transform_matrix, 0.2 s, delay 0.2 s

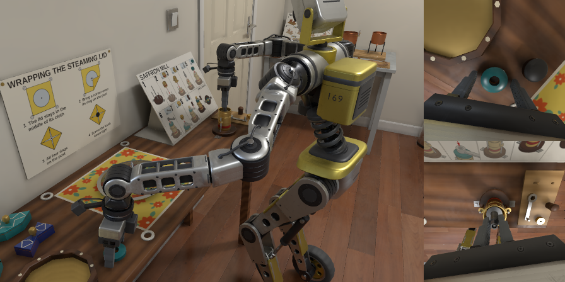R 393 20 130, 0 0 -100, 47 -89 0, 18. L 175 731 19, 14 10 -98, 60 -80 0, 72. Base. Camera -379 1035 645, 56 -68 -48, -77 -64 1
right matrix: 0.885 0.465 -0.002 0.393 0.465 -0.885 0.003 0.020 -0.001 -0.004 -1.000 0.130; gripper: 0.018
left matrix: 0.790 0.597 0.140 0.175 0.588 -0.802 0.103 0.731 0.174 0.001 -0.985 0.019; gripper: 0.072
base: 0.000 0.000 0.000

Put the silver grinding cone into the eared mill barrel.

right matrix: 0.885 0.465 -0.001 0.393 0.465 -0.885 0.003 0.020 0.000 -0.003 -1.000 0.117; gripper: 0.000
